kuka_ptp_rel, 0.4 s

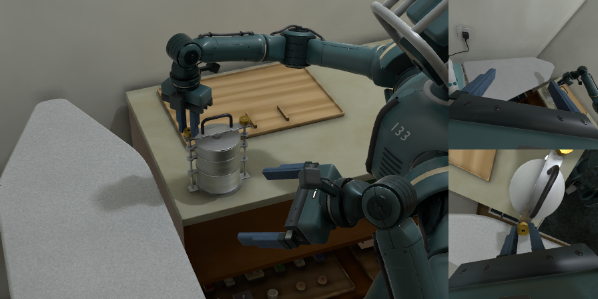R joints 77 37 -64 77 75 -106 -26, 550 -248 186, 0 0 -100, -88 47 0, 23. L joints 15 71 44 136 -85 82 39, 362 312 450, 84 -37 -40, -27 -92 28, 110. Torso joints 432. Base. Camera 333 1161 1199, 8 -79 -60, -100 -8 -2

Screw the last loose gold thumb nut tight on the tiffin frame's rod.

R: PTP_REL {A1 1.10, A2 0.56, A3 -1.98, A4 0.02, A5 1.34, A6 1.03, A7 50.14}
R: GRIP(0.4)
